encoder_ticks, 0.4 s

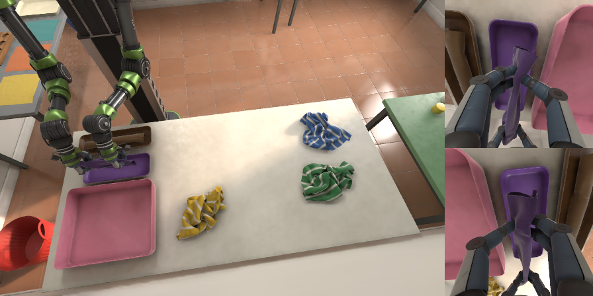R joints -15 9 93 -10 -65 -163, 566 -104 148, -3 1 -100, -100 0 3, 10, tips 0 -14 144, 12 15 146, -12 12 145. L joints -22 11 90 -15 -66 -156, 566 51 148, -4 0 -100, 100 1 -4, 2, tips 0 8 144, 12 -10 147, -12 -11 146. Torso joints 765. Base. Camera 1013 476 1057, -44 5 -90, 14 99 -1
1872,2146,3109,1934,1309,189,10,0,-14,144,12,15,146,-12,12,145,1797,2176,3070,1876,1298,275,2,0,8,144,12,-10,147,-12,-11,146,765,0,0,2048

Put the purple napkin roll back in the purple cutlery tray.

1877,2161,2978,1925,1427,205,0,0,-5,140,12,6,143,-12,7,143,1803,2192,2938,1862,1416,305,0,0,-1,139,12,-1,143,-12,-1,142,765,0,0,2048
